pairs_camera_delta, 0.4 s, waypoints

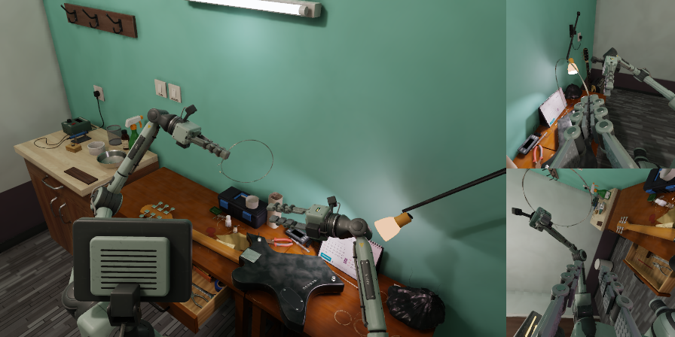R 64 130 1024, -83 -10 55, 19 87 46, 30. L -91 -46 1095, 85 49 -17, -32 23 -92, 0. Camera 1788, 3 -86 -52

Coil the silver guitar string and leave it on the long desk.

R: position x=+10 y=+32 z=-19 rotation rx=+1.2 ry=+9.9 rz=-10.5 | L: position x=-49 y=-7 z=+103 rotation rx=+14.3 ry=-18.2 rz=+6.8 grip=-1
